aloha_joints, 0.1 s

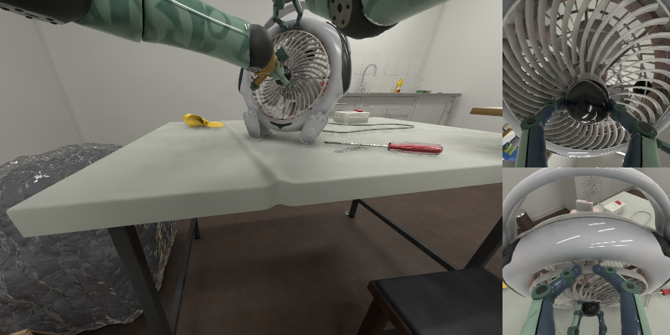R joints 96 7 -27 55 -7 -97 129, 634 -208 1039, 64 -50 -58, -60 -80 1, 11, tips 0 -10 96, 0 12 97. L joints 102 -4 -99 60 11 -25 -51, 608 -190 927, 78 -61 -14, 49 45 75, 38, tips 0 26 96, 0 -23 97. Torso joints 214. Head -10 23. Camera 131 -17 878, 90 -17 -39, -18 -98 0
[1.776, -0.063, -1.722, 1.043, 0.183, -0.435, -0.888, 0.45, 0.000, 0.026, 0.096, 0.000, -0.023, 0.097, 1.684, 0.117, -0.467, 0.962, -0.127, -1.697, 2.255, 0.13, 0.000, -0.010, 0.096, 0.000, 0.012, 0.097, 0.214, -0.181, 0.401]

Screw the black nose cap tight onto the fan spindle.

[1.885, -0.096, -1.926, 1.033, 0.126, -0.416, -1.063, 0.27, 0.000, 0.012, 0.093, 0.000, 0.001, 0.089, 1.682, 0.117, -0.467, 0.957, -0.125, -1.695, 2.255, 0.20, 0.000, -0.015, 0.097, 0.000, 0.013, 0.097, 0.215, -0.181, 0.400]
